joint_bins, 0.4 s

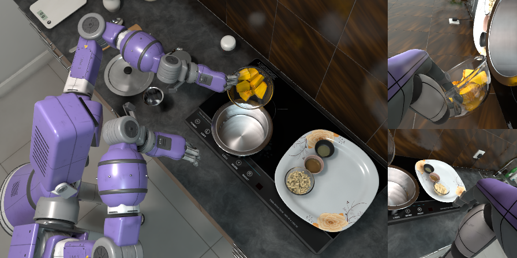R joints 157 10 -77 97 -88 103 -92, 413 75 412, 0 0 -100, 100 0 0, 96, tips 15 -12 123, 21 106 124, 4 106 125, -13 107 122. L joints 15 99 19 122 42 -41 11, 560 388 275, 60 52 -61, -75 62 -21, 0, tips 14 -38 123, 22 -50 125, 3 -52 126, -12 -59 123. Torso joints 393. Camera 578 -305 1534, -10 37 -92, 100 6 -8

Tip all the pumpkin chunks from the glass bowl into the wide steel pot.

128 128 128 128 128 128 128 255 128 128 128 128 128 128 128 128 128 128 128 128 102 153 134 138 78 116 141 1 129 128 129 128 128 128 128 128 128 128 129 127 128
